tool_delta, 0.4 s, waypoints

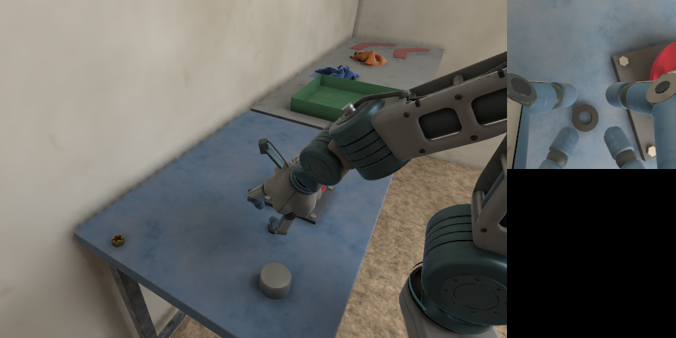R 56 458 489, -23 85 48, 97 23 7, 44, tips 0 -32 158, 31 0 158, 0 31 157, -31 0 158. Base. Camera 534, 1 59 81, 100 -2 0

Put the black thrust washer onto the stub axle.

R491496503502502498499t500500500i500500500m500500500r501500500 B500500500
